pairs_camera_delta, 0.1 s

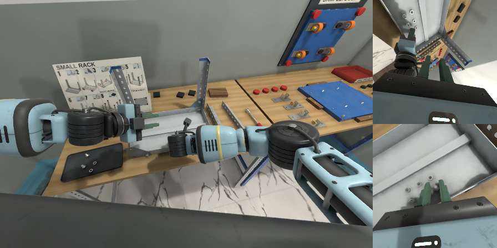R -11 73 668, 7 1 100, 99 7 -7, 21. L -113 -14 492, 59 -11 80, -3 -99 -11, 22. Base. Head 5 49. Camera 576, 0 -66 -75

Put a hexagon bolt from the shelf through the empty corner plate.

R: position x=+0 y=+0 z=+0 grip=-21 | L: position x=+0 y=+0 z=+0 | base forward=+0 left=+0 turn_left=+0.0 | head pan=+0.1 tilt=+0.0
